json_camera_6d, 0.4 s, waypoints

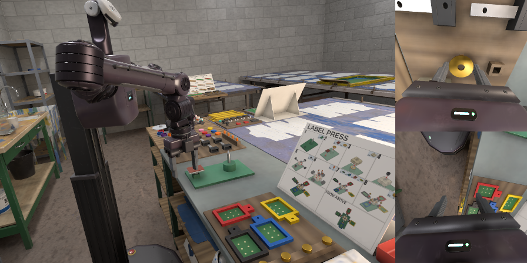R -41 129 836, 9 95 29, 82 -24 53, 70. L -39 98 1559, 9 95 30, 31 26 -92, 59. Base. Camera 575, -9 -95 -29
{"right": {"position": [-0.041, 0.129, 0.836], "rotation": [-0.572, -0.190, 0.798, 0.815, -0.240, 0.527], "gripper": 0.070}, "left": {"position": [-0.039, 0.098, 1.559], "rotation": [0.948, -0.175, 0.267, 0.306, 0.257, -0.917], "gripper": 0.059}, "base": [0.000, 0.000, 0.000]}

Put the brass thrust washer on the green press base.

{"right": {"position": [-0.042, 0.128, 0.837], "rotation": [-0.572, -0.191, 0.798, 0.815, -0.240, 0.527], "gripper": 0.070}, "left": {"position": [-0.013, 0.053, 1.489], "rotation": [0.948, -0.177, 0.266, 0.306, 0.256, -0.917], "gripper": 0.049}, "base": [0.000, 0.000, 0.000]}
